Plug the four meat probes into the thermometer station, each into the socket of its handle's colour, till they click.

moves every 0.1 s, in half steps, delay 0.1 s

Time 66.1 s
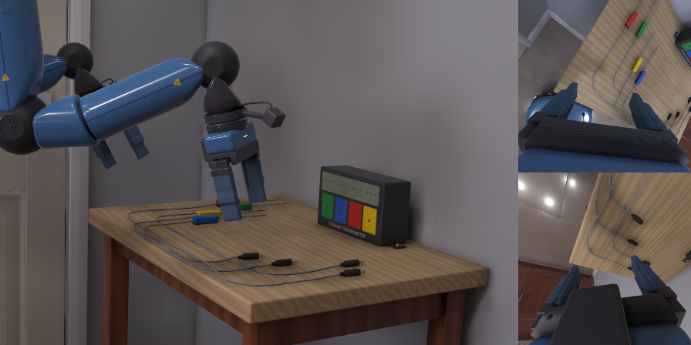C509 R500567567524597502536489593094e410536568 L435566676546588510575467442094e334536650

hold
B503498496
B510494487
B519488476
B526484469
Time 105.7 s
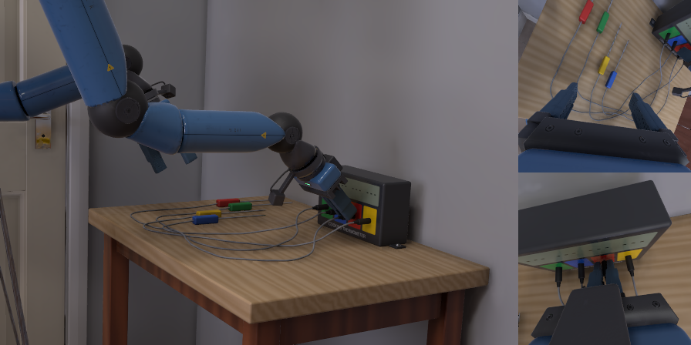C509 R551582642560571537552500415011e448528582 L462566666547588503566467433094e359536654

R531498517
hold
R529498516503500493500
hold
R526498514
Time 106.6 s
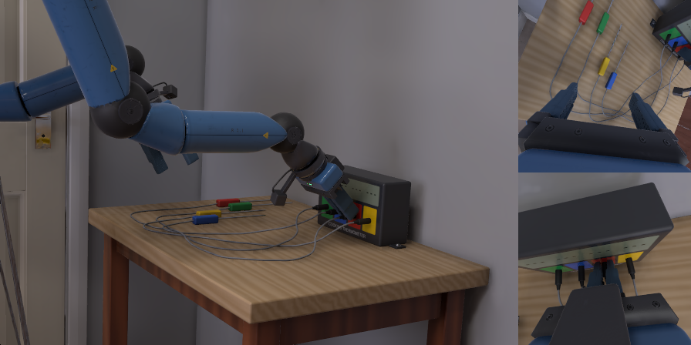C509 R551582642561570537552500415010e447529581 L463567667547588503567467433094e359536654

hold
R496498499500500500523
hold
hold
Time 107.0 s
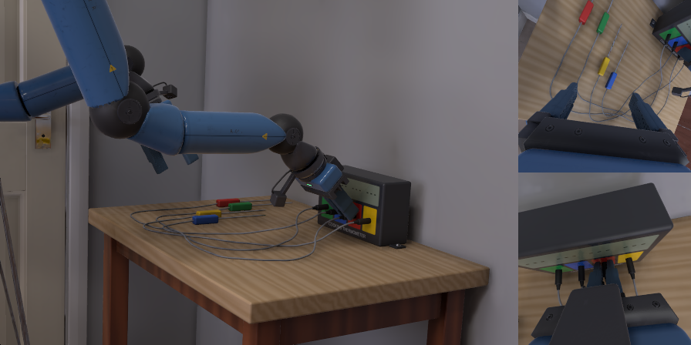C509 R551582642562570537552500415010e446529581 L463566666547588503567467433094e359536654

hold
hold
hold
hold
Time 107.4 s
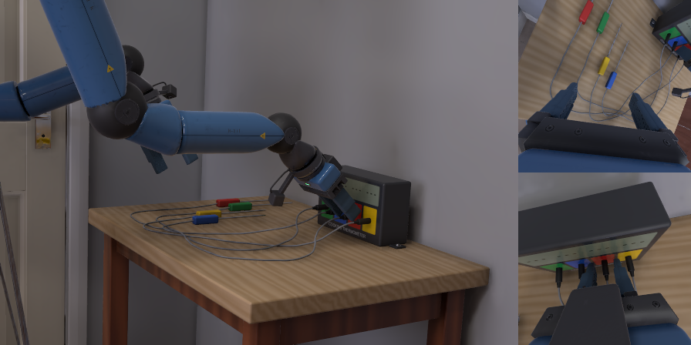C509 R550582642561570537552500415033e446530580 L462566666547588503566467433094e359536654

hold
hold
R491484493
R477468485500500500540
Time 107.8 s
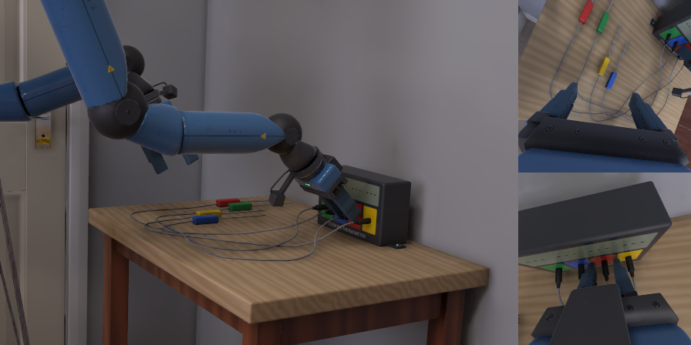C509 R550582642561570537552500415033e446530580 L463566666547588503567467433094e359536654

R464454477500500500540
R453446471500500500540
R446442468500500500540
R446446466500500500540
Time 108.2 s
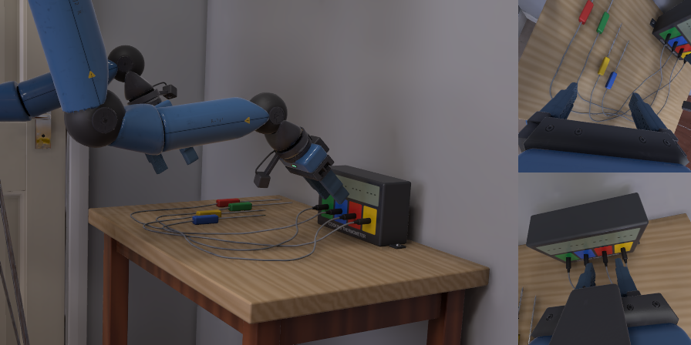C509 R541571636561570537552500415046e437533576 L463566666547588503567467433094e359536654

R453456471500500500540
R462466476500500500526
R473476484
R484484490
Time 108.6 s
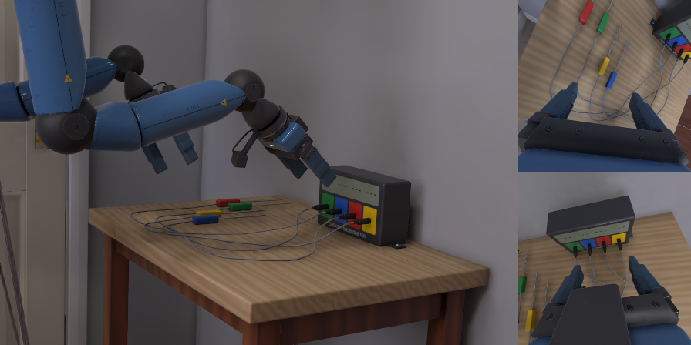C509 R531562630561570537552500415092e428535570 L462566666547588503566467433094e359536654

R493494495
R498498498
hold
hold
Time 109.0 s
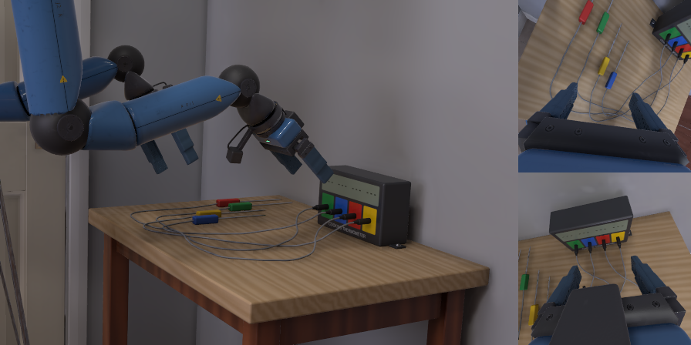C509 R530561629561570537552500415094e426536569 L463566666547588503567467433094e359536654

hold
hold
hold
hold
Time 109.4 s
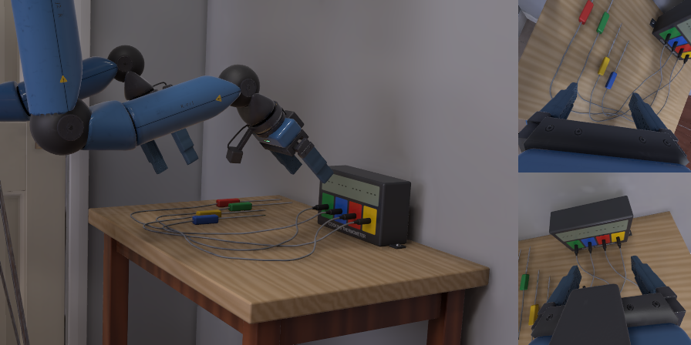C509 R530561630561570537552500415094e426536569 L463566666547588503567467433094e359536654

hold
hold
hold
hold
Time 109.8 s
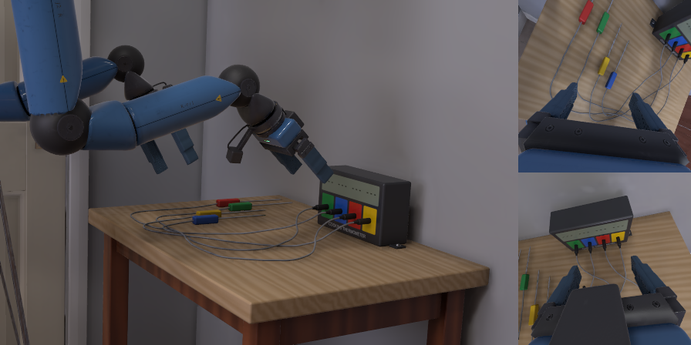C509 R530561630561570537552500415094e426536569 L463566666547588503567467433094e359536654

done
